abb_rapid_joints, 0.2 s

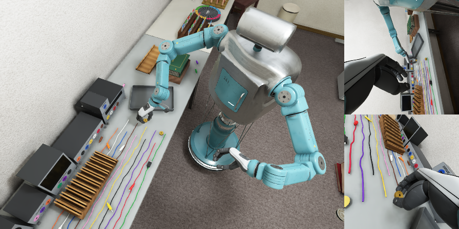R joints 70 35 -87 91 30 -67 79, 571 -185 63, 0 -1 -100, 98 -18 0, 17, tips 16 31 124, 24 62 125, 7 64 125. L joints 27 61 -1 107 114 -73 -94, 468 293 301, 60 -33 -73, 25 94 -21, 15, tips 15 -32 125, 24 -62 125, 6 -62 126. Torso joints 325. Base. Camera 831 422 1110, -33 -44 -83, -84 53 5
T_ROB_R: MoveAbsJ [69.9,35.5,-87.5,90.6,30.4,-66.5,79.1], vmax, fine, tool0;
T_ROB_R: g_MoveTo 17.3;
T_ROB_R: Set_thumb [15.6,30.9,124.1];
T_ROB_R: Set_index [23.9,62.0,125.2];
T_ROB_R: Set_middle [6.8,64.4,124.8];
T_ROB_L: MoveAbsJ [26.9,60.6,-1.1,106.7,114.0,-73.2,-93.7], vmax, fine, tool0;
T_ROB_L: g_MoveTo 15.2;
T_ROB_L: Set_thumb [15.1,-31.6,124.6];
T_ROB_L: Set_index [23.9,-61.7,125.5];
T_ROB_L: Set_middle [6.1,-62.1,125.6];
Set_torso [325.5];
Set_base [0.0,0.0,0.0];

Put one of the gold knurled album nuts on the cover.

T_ROB_R: MoveAbsJ [70.6,42.9,-88.0,96.6,33.6,-59.4,69.8], vmax, fine, tool0;
T_ROB_R: g_MoveTo 2.8;
T_ROB_R: Set_thumb [16.3,42.1,120.9];
T_ROB_R: Set_index [22.7,55.7,123.3];
T_ROB_R: Set_middle [6.5,58.5,122.8];
T_ROB_L: MoveAbsJ [26.9,60.5,-1.2,106.7,114.0,-73.2,-93.7], vmax, fine, tool0;
T_ROB_L: Set_thumb [14.8,-32.0,125.1];
T_ROB_L: Set_index [23.7,-61.8,125.9];
T_ROB_L: Set_middle [6.1,-62.2,125.7];
